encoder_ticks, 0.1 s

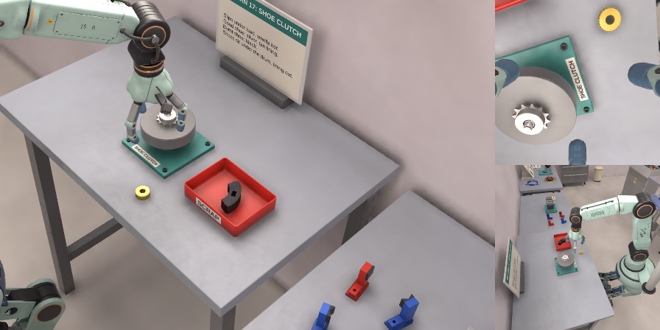R joints 2 1 99 1 68 -152, 419 -9 157, 1 1 -100, -86 50 0, 97, tips 0 -61 147, 47 27 147, -47 27 147. Torso joints 145. Base. Camera 37 -1048 1155, 37 60 -71, 88 -46 6
2068,2061,3170,2062,2827,319,97,0,-61,147,47,27,147,-47,27,147,145,0,0,2048

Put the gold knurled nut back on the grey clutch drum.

2127,2023,3251,2071,2789,258,79,0,-53,147,37,21,147,-37,21,147,145,0,0,2048
